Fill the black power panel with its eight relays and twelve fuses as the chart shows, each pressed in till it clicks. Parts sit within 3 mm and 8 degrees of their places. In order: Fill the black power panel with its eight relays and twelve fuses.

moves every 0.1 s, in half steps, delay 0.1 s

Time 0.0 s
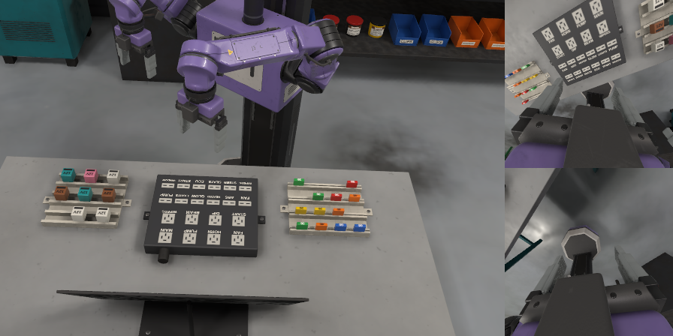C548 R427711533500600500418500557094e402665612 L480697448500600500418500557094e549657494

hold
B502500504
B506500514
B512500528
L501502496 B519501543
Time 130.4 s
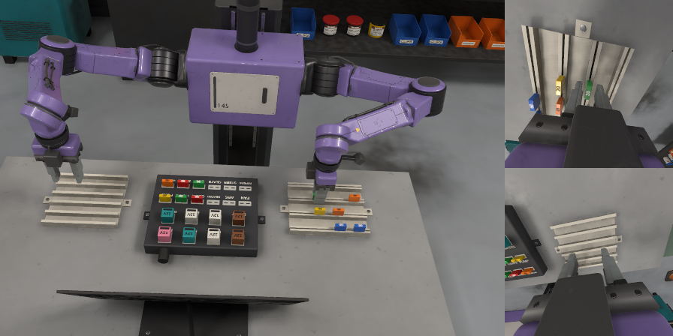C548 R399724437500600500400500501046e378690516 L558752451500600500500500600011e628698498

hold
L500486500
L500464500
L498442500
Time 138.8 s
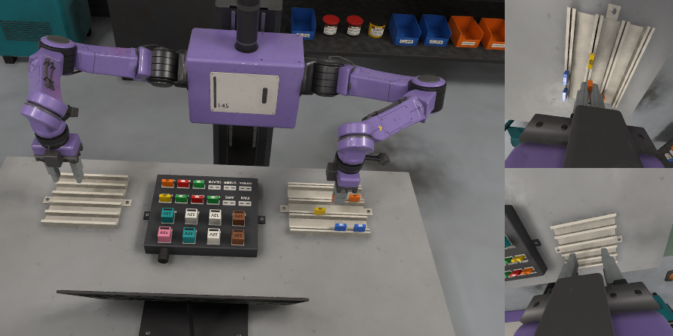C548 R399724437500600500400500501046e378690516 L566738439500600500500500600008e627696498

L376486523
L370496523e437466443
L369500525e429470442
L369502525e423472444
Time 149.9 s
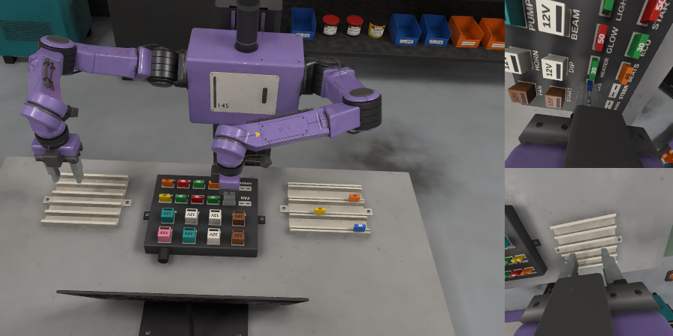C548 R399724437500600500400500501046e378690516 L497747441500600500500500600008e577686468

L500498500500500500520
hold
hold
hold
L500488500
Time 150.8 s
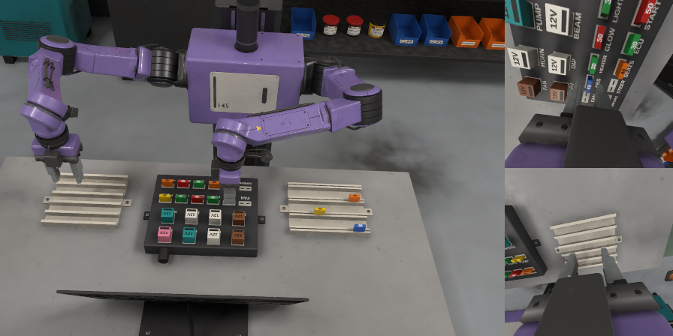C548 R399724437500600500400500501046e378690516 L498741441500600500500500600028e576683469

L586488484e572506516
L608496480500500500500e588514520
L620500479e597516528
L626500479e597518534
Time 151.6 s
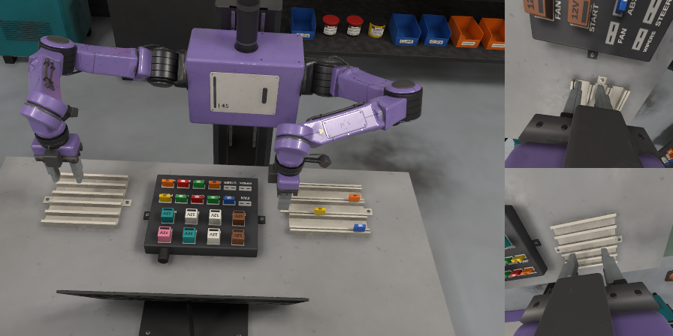C548 R399724437500600500400500501046e378690516 L534738435500600500500500600028e604687478

L626500477e567524547
L628500479e563526549
L628500479e555524547
L626502479e549526545
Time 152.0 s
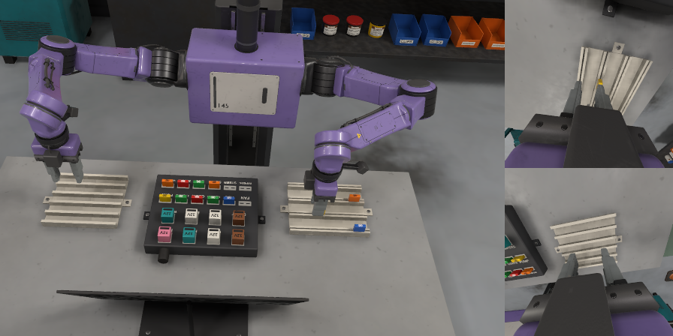C548 R399724437500600500400500501046e378690516 L556738431500600500500500600028e616691486

L622506479
L610514482
L594524484
L566538489
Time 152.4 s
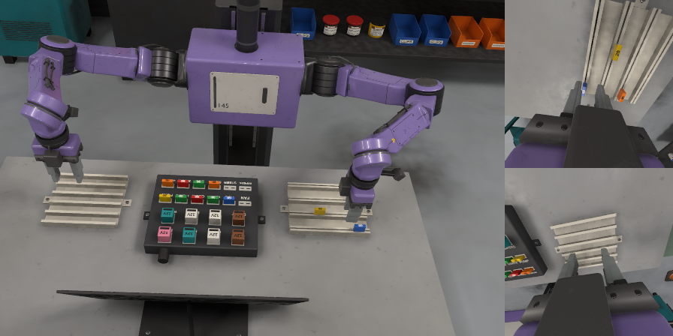C548 R399724437500600500400500501046e378690516 L577739427500600500501500600028e624696494

L536552493
L512558498
L502552500
L500536500
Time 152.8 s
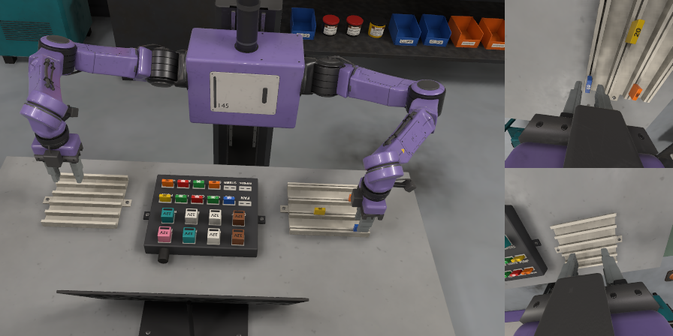C548 R399724437500600500400500501046e378690516 L583748426500600500500500600028e627699497

hold
L500506500
hold
hold
L500500500500500500472
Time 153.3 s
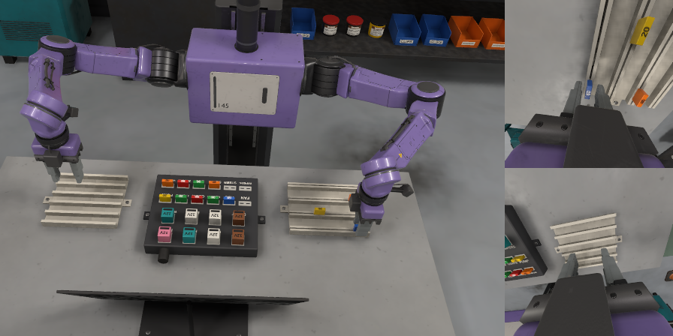C548 R399724437500600500400500501046e378690516 L583752426500600500500500600028e627701497

hold
hold
hold
L500486500
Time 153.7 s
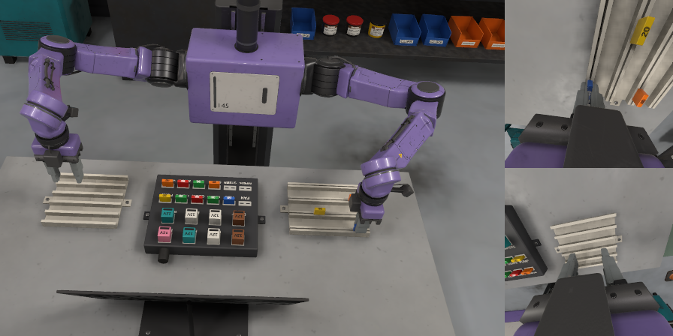C548 R399724437500600500400500501046e378690516 L583752426500600500501500600008e627701497

L500464500e498496498
L496442502
L490428504
L468428511
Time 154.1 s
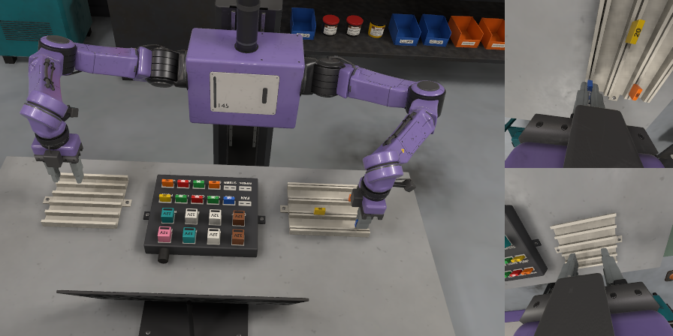C548 R399724437500600500400500501046e378690516 L583745426500600500500500600008e627700497

L438438519
L405456530
L381476539e467470469
L369490543
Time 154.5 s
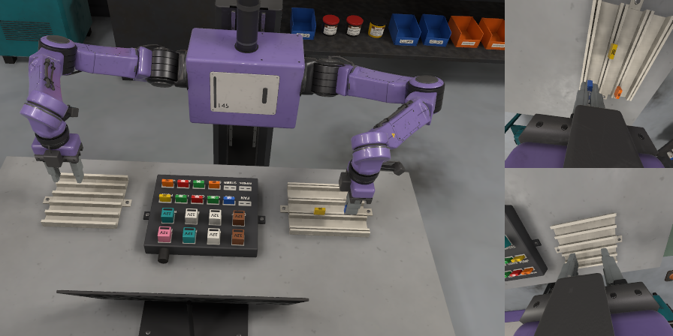C548 R399724437500600500400500501046e378690516 L571735430500600500500500600008e624694495

L365498545
L367500545
L367502545e441470455
L365500545e433472453
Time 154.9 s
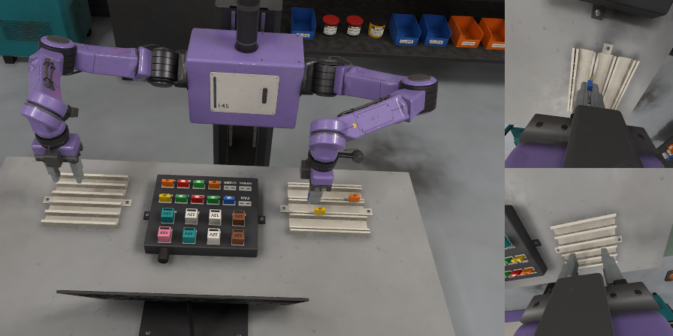C548 R399724437500600500400500501046e378690516 L549735437501600500500500600008e616688488

L363500543e425474452
L363500543e415472454
L365500543e409472458
L367502543e405476462
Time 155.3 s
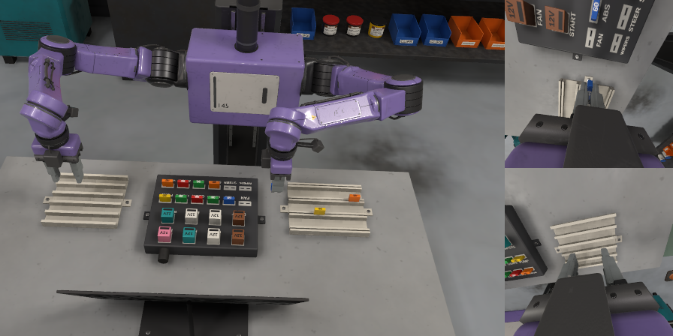C548 R399724437500600500400500501046e378690516 L525735445501600500500500600008e603683480

L371504543e401478468
L385512536e409486474
L405522530e424496478
L434530519
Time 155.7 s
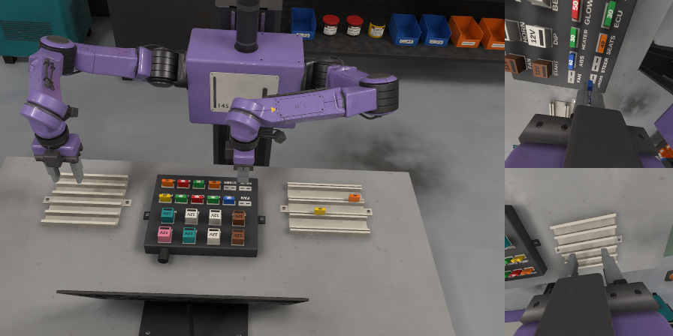C548 R399724437500600500400500501046e378690516 L504736452501600500500500600008e586679474

L464534511
L488530504
hold
hold
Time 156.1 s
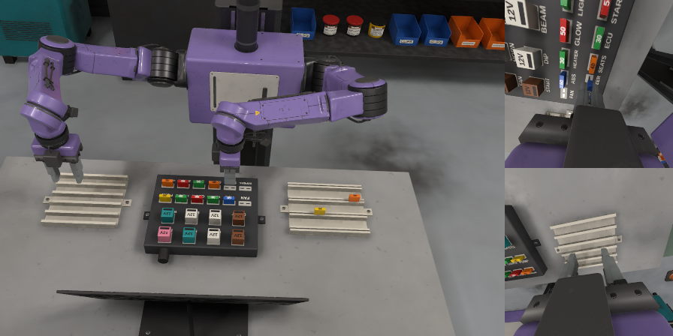C548 R399724437500600500400500501046e378690516 L497741454500600500500500600008e579680471

L500500498
hold
hold
hold
L502506500
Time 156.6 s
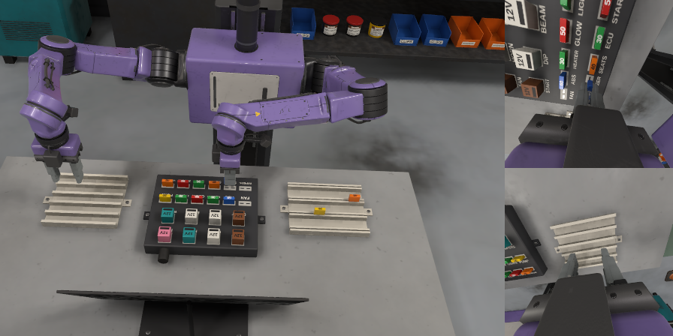C548 R399724437500600500400500501046e378690516 L497742454500600500500500600008e579680471

L502512500
L502522500
L502528500
L502532502
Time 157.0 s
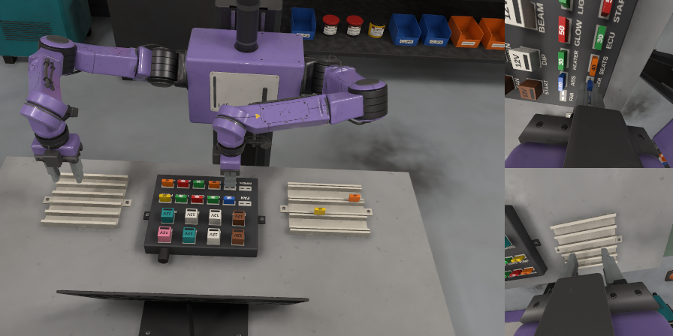C548 R399724437500600500400500501046e378690516 L498744454500600500501500600008e579681471

L500532500e502520492
L500526500
hold
L500506500
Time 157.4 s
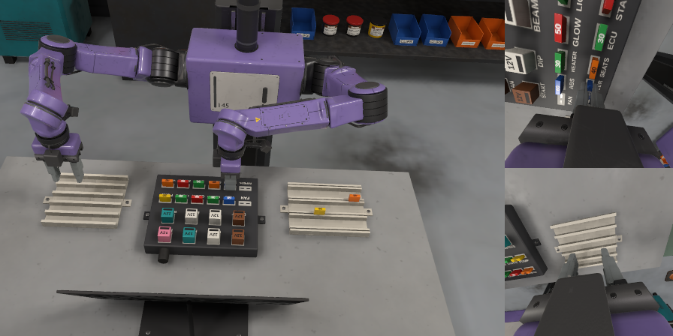C548 R399724437500600500400500501046e378690516 L498747454500600500500500600008e579683470

L500500500
L500498500
hold
hold
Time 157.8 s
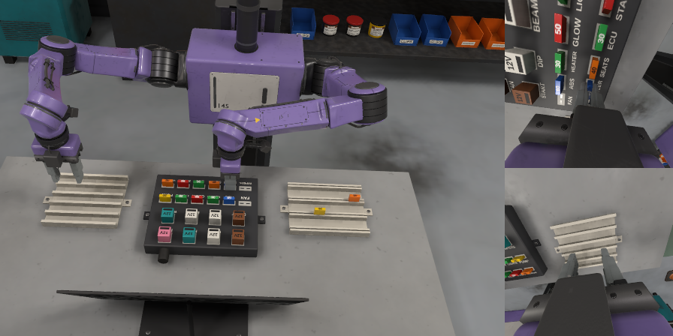C548 R399724437500600500400500501046e378690516 L498747454500600500500500600008e579683470

hold
hold
L500498500500500500520
hold
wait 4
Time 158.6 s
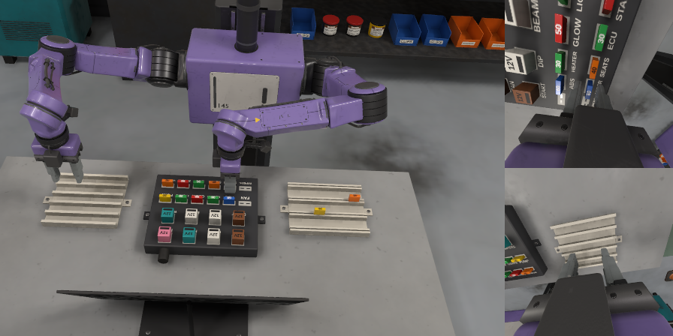C548 R399724437500600500400500501046e378690516 L498746454500600500500500600028e579683470

L502486500
L502464500
L510450500
L528456499e526484513
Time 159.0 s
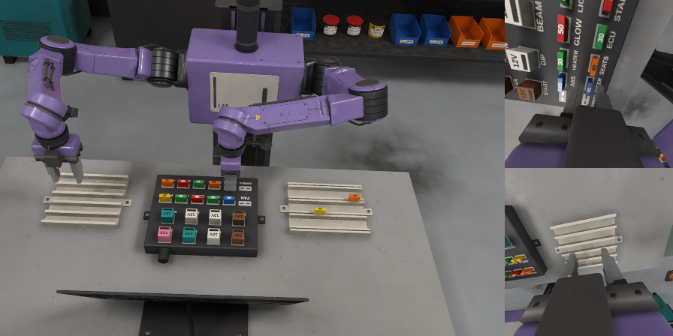C548 R399724437500600500400500501046e378690516 L498743454500600500501500600028e579681471

L556472499e552496517
L586488498e578508520
L608496496e597512530
L620500495e605516540
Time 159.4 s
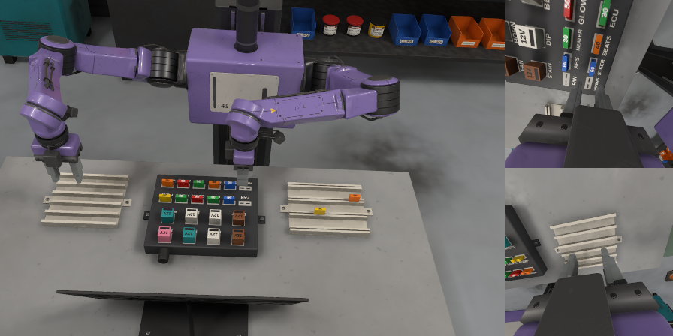C548 R399724437500600500400500501046e378690516 L508738454500600500500500600028e587680474

L624500497e605520548
L626500497e603526554
L626500497e599530560
L626502495e593532566
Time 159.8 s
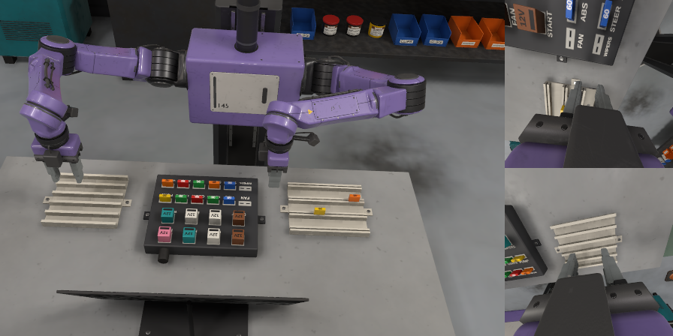C548 R399724437500600500400500501046e378690516 L529738453499600500500500600028e606683481

L626502495e586536570
L626500495e578538572
L628500495e572540576
L628500497e564544577
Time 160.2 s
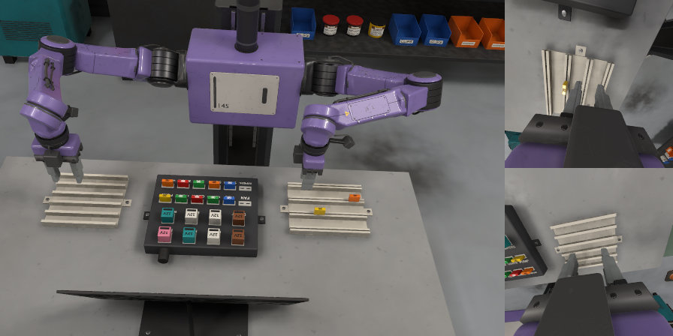C548 R399724437500600500400500501046e378690516 L551738452499600500500500600028e621690493

L626502497
L622506497
L610514496
L594522496
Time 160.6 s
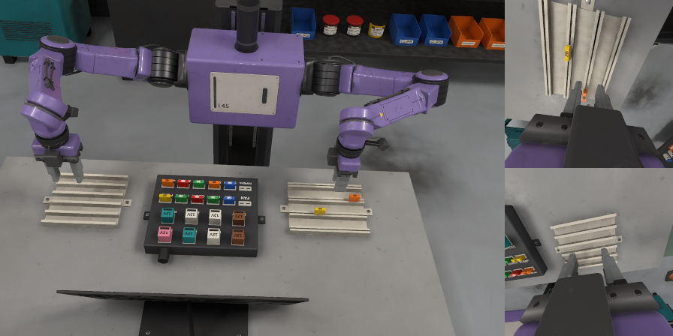C548 R399724437500600500400500501046e378690516 L572739451499600500501500600028e632697506

L568538497
L538554499
L514560500
L502552500
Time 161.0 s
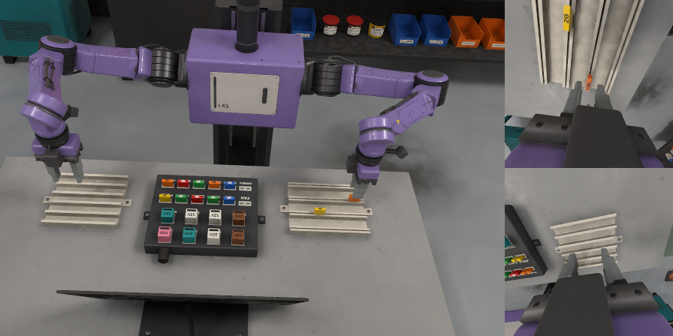C548 R399724437500600500400500501046e378690516 L583746451500600500501500600028e636703514

L500536500
hold
hold
hold
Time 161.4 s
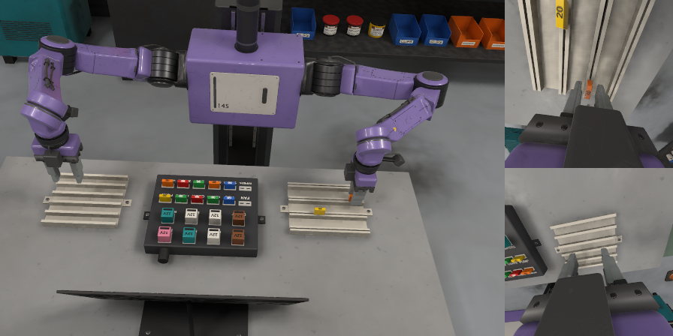C548 R399724437500600500400500501046e378690516 L583752451500600500501500600028e636705515

hold
L500500500500500500472
hold
hold
hold
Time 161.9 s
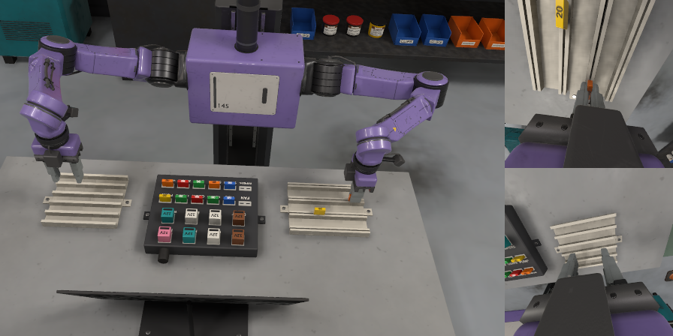C548 R399724437500600500400500501046e378690516 L583752451500600500501500600008e636705515

L500488500
L500466500
L496442498
L490426498
L468428497
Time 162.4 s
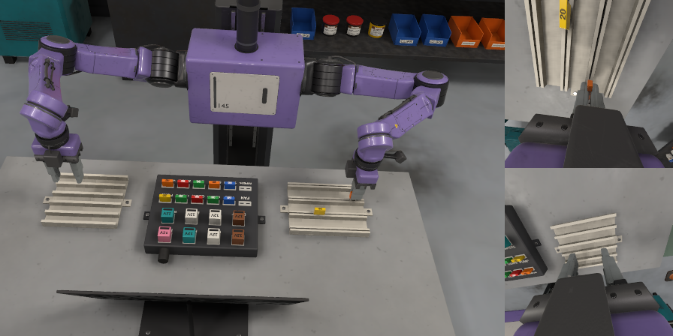C548 R399724437500600500400500501046e378690516 L583747451500600500500500600008e636704515

L436438491e475458451
L404458488e463452431
L380478483e450450419
L368492483e440450415
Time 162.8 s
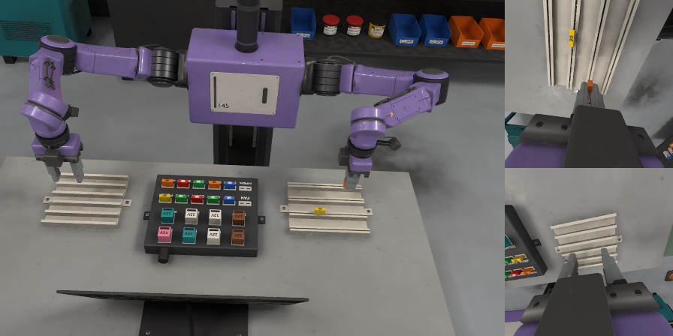C548 R399724437500600500400500501046e378690516 L574736450501600500501500600008e632697507

L362500481e430454413
L362500481e420458414
L362502481e412462418
L362500483e406468424
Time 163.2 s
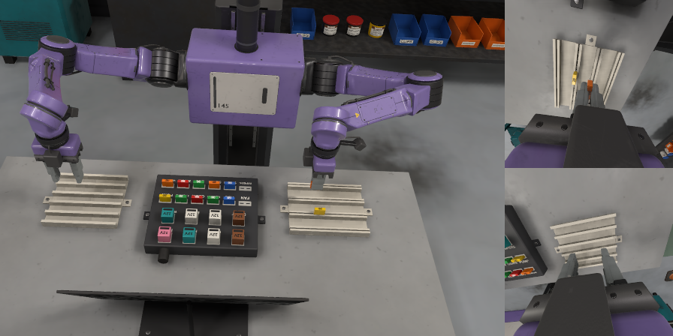C548 R399724437500600500400500501046e378690516 L551735446501600501500499600008e620688492

L362500483e398472430
L364502483e395478436
L368506483e393484444
L384512482e403494454
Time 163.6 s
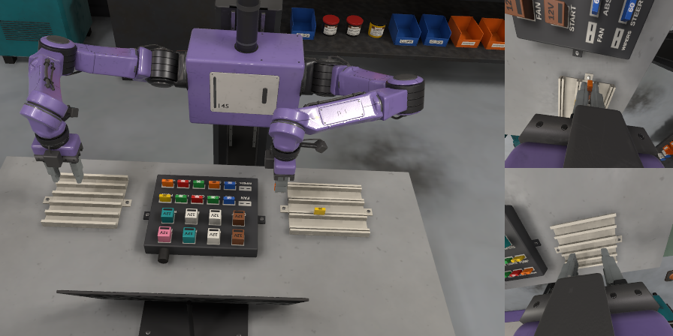C548 R399724437500600500400500501046e378690516 L527735444501600501501499600008e602683479

L404524486e419504464
L436532489
L466536495
L488530498
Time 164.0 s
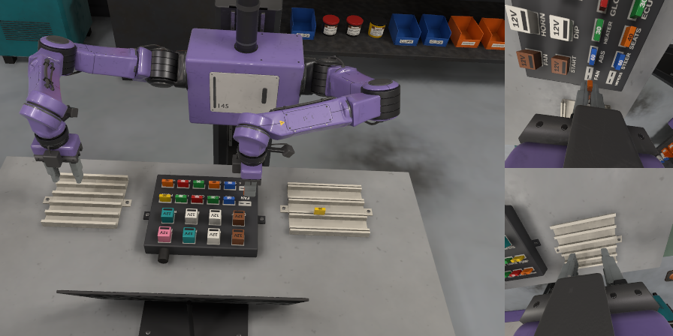C548 R399724437500600500400500501046e378690516 L509738441501600501501499600008e587682472

L500518498
hold
hold
hold
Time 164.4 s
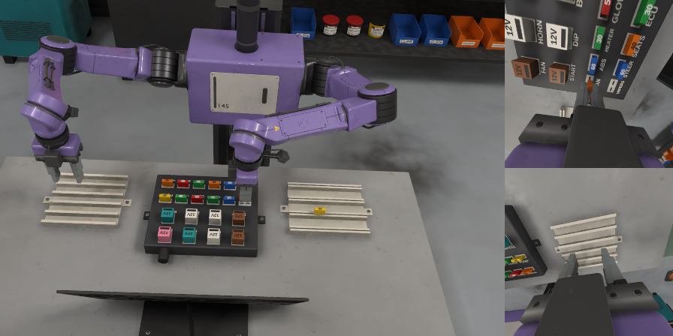C548 R399724437500600500400500501046e378690516 L508742441500600500501500600008e586684471

L500506500
L502512502
L502522502
L502528500
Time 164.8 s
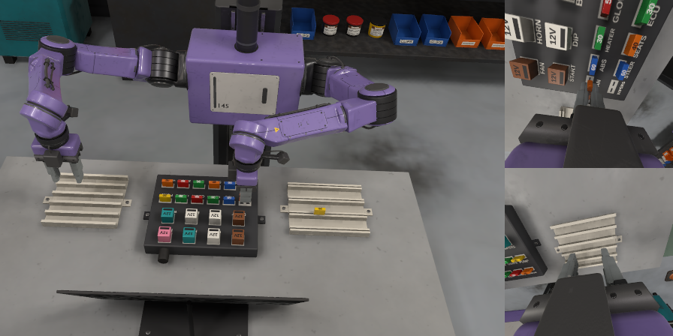C548 R399724437500600500400500501046e378690516 L508743441500600500501500600008e586684471

L500532500
L500534500e502520492
L500528500
L500522500
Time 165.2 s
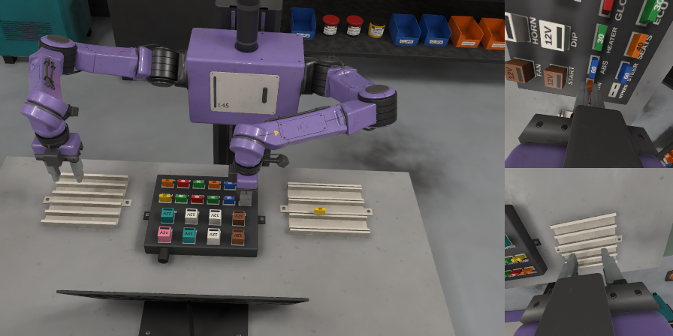C548 R399724437500600500400500501046e378690516 L508747441500600499501501600008e586686470

L500508500
L500500500
hold
hold
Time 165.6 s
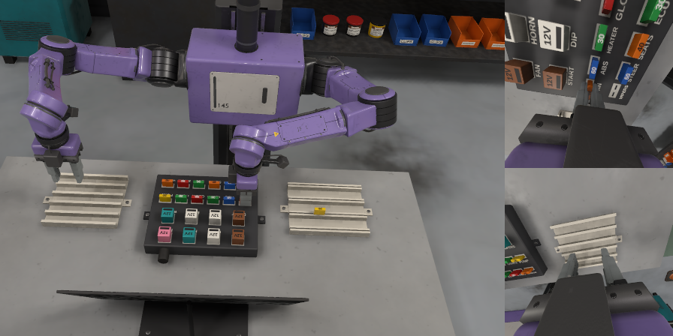C548 R399724437500600500400500501046e378690516 L508747441500600500501500600008e586686470

hold
L500498500500500500520
hold
hold
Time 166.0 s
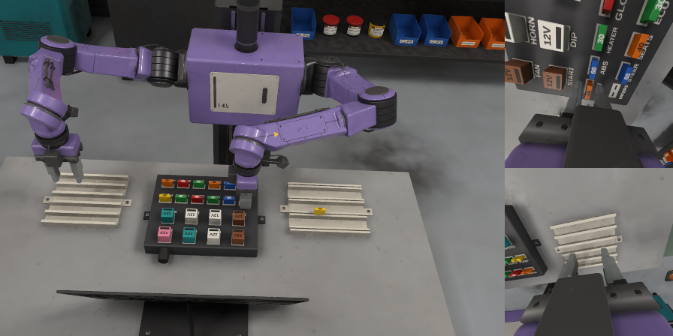C548 R399724437500600500400500501046e378690516 L508747441500600500501500600028e586686470

L500500500
L500496500
L500476500
L504454500
L518450500e514480514
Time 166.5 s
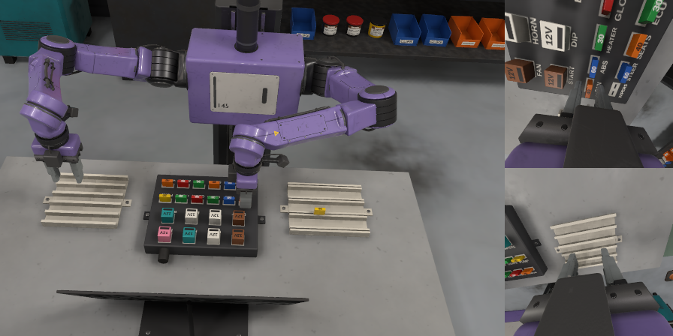C548 R399724437500600500400500501046e378690516 L508744441500600500501500600028e586686470

L538462499e532492515
L568482497e558504521
L592492494e577510528
L610498496e589514538
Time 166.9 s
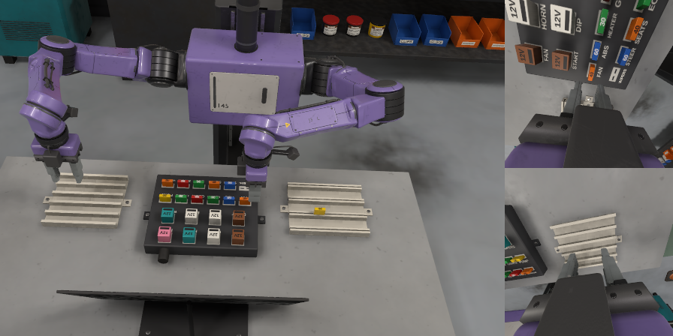C548 R399724437500600500400500501046e378690516 L515738440500600500501500600028e591683473

L616500496e591518544
L620500495e587520548
L620502495e583524552
L618504495e577526554
